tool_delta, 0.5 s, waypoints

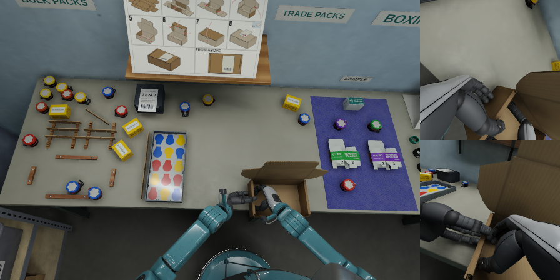R 230 1068 213, -45 89 2, 12 3 99, 40, tips 12 20 124, 20 75 125, 5 75 126. L 204 1039 218, 95 19 24, 27 -88 -39, 51, tips 15 -13 124, 21 -80 126, 4 -80 124. Base. Camera 1095, 5 92 40, 100 -5 0

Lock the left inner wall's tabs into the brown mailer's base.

R502497505501503499502t513497501i505498501 L492502503492494531503t500500500i500500500m498495505 B500500500
